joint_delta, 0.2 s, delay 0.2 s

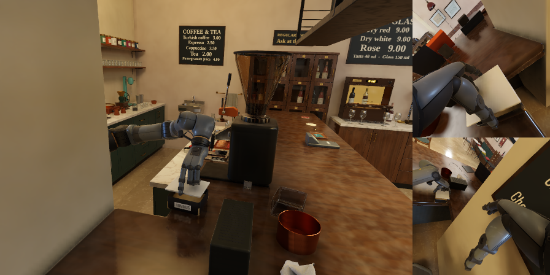R joints 165 42 -90 59 124 -111 55, 370 -2 470, 0 0 -100, 100 0 0, 96, tips 16 -21 119, 30 119 117, 6 120 122, -14 58 119. L joints 88 65 -59 63 109 -75 -26, 710 292 84, 4 -3 -100, -70 71 -5, 72, tips 18 16 121, 29 -105 123, 6 -39 105, -12 -36 101. Torso joints 711. Camera 1359 -63 477, -81 52 -29, 53 85 4

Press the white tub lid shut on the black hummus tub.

R508477475540438570578500t500500500i501507496m500500500r502483490 L500500500498501500498497t500498501i500502501m500500500r500500500
